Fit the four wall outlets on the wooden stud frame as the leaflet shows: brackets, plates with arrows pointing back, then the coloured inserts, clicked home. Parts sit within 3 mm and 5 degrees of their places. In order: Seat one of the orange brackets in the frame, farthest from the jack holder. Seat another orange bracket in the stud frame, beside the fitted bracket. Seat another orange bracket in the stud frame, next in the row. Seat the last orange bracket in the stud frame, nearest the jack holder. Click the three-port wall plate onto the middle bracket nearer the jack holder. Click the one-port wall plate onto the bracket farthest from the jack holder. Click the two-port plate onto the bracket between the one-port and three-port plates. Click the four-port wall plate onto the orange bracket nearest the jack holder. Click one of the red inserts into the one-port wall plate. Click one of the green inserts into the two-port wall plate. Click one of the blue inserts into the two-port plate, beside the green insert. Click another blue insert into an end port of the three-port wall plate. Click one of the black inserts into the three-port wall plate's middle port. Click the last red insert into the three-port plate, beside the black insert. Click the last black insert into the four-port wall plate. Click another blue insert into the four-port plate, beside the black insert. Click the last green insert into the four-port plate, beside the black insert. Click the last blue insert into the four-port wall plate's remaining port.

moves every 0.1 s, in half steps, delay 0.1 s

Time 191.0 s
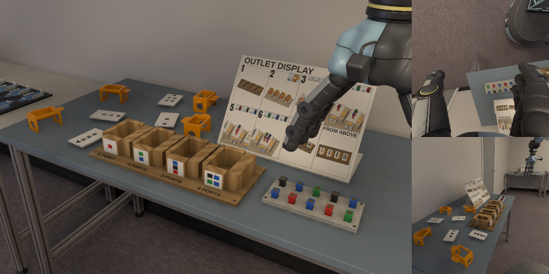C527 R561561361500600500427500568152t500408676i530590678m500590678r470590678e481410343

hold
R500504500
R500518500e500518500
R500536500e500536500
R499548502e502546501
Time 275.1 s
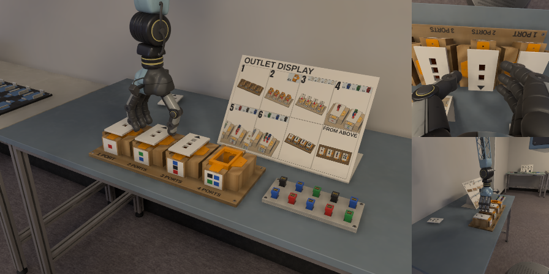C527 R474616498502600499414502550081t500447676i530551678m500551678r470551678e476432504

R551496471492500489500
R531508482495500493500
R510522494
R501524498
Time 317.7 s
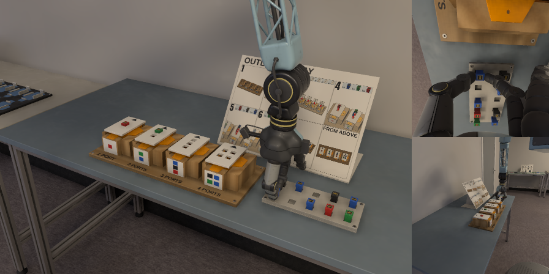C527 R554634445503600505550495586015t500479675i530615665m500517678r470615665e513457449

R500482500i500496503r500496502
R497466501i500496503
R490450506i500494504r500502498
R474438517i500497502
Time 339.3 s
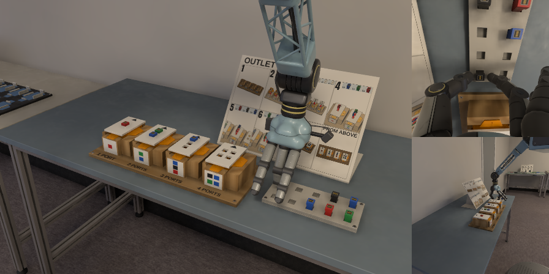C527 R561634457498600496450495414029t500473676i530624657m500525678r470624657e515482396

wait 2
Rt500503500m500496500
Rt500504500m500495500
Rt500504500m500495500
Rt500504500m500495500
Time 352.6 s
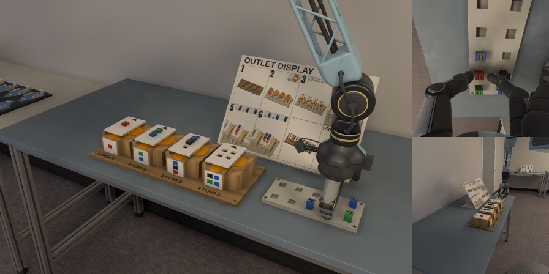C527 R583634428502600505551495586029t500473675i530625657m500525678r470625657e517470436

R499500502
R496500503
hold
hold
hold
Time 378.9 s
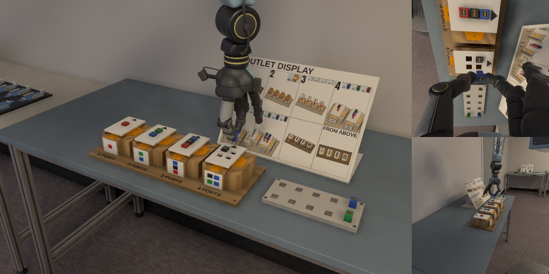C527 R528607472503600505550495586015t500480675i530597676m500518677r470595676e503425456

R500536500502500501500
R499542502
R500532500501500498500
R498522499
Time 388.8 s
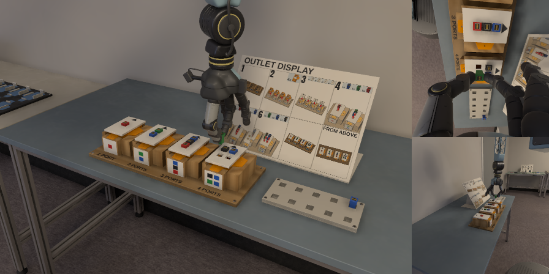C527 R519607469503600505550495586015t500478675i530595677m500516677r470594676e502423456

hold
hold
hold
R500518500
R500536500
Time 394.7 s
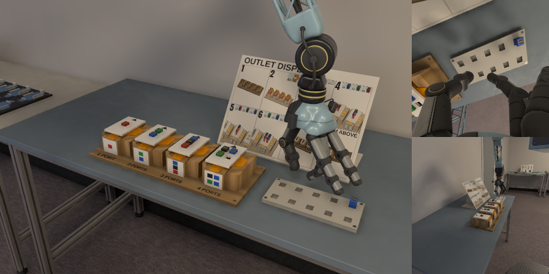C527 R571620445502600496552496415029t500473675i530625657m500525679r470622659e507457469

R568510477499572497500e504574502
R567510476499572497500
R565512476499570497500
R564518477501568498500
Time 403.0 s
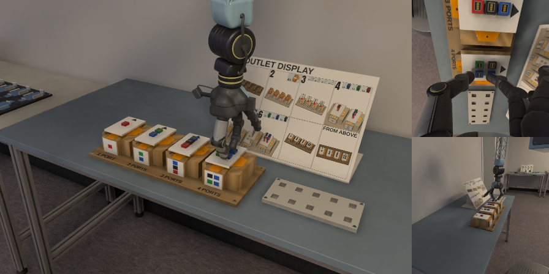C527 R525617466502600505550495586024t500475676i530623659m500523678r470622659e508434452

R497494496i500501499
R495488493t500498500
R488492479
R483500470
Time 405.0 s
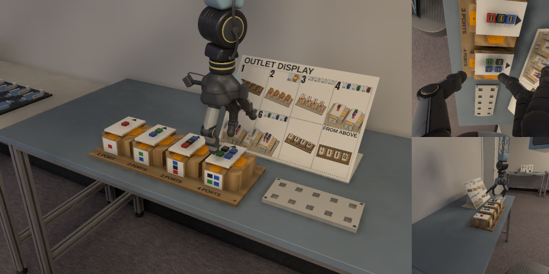C527 R519604459503600505550494587071t500456676i530624657m500550679r470625657e504423448

R467406486t500488500m500506499
R474430490
R484456492
R493480497
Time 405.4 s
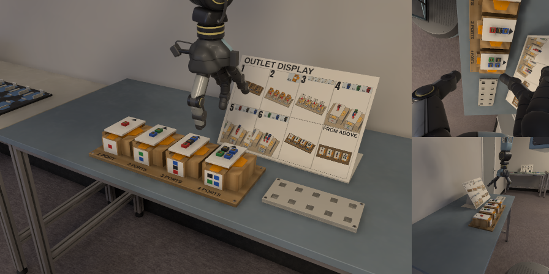C527 R512586456504600505550494587088t500444676i530624657m500555678r470625657e495404445

hold
hold
hold
hold
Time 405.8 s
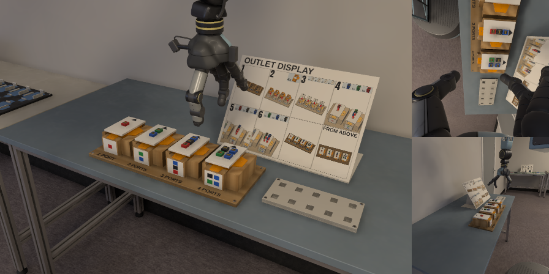C527 R512585456503600505550495587089t500443676i530624657m500555678r470625657e494401444

hold
hold
hold
hold
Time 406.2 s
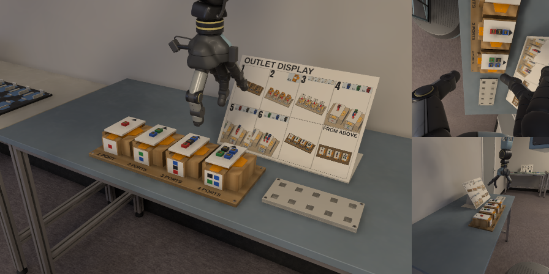C527 R512585456503600504550495587089t500443676i530624657m500555678r470625657e494401443

done
